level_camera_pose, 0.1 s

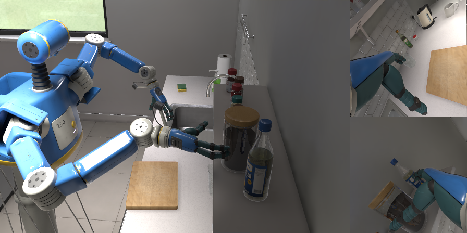R 123 565 893, 95 0 32, 32 1 -95, 96, tips 15 -28 114, 21 121 115, 4 121 116. L -78 901 1624, 0 100 0, -69 0 72, 96, tips 15 26 115, 21 -120 116, 4 -120 116. Base. Camera 1239, 0 49 87, 100 0 0
R531641473595500532532501405096t500500500i500500500m500500500 L480725656500600500431500572096t500500500i500500500m500500500 B500500500

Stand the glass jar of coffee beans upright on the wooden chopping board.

R535642475t500501501i500494504m500494504 Li500500499
